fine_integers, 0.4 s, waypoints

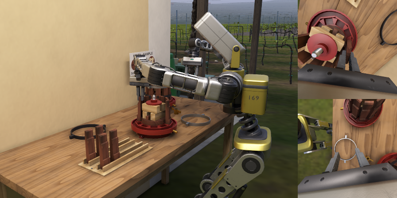R 300 -195 272, 1 32 -95, 100 0 1, 48. L 518 56 188, 0 1 -100, 100 4 0, 11. Base. Camera -100 1476 598, 36 -90 -26, -93 -37 -1
29971,-19480,27194,-20497,-20503,-3392,4829,51813,5570,18847,-21727,-22658,-83,1095,0,0,0

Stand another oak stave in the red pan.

29962,-19480,27201,-20443,-20587,-3304,4829,51693,5534,17757,-21659,-22804,48,0,1,0,0
